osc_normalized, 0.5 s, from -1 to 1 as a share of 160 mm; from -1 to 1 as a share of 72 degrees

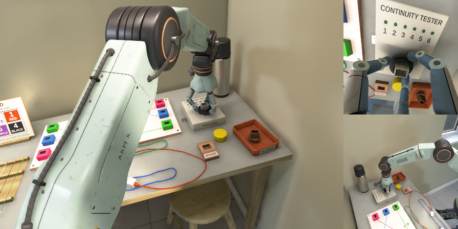R 603 48 62, -1 0 -100, 39 -92 -1, 45, tips 0 -30 145, 31 6 145, -18 24 145. Base. Camera -18 -203 554, 67 43 -60, 46 -88 -12

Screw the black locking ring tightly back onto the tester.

[-0.002, 0.001, 0.001, -0.005, 0.002, -0.179, 0.60, 0.000, 0.000, 0.000, -0.013, 0.037, 0.002, -0.017, -0.042, -0.015, 0.000, 0.000, 0.000]
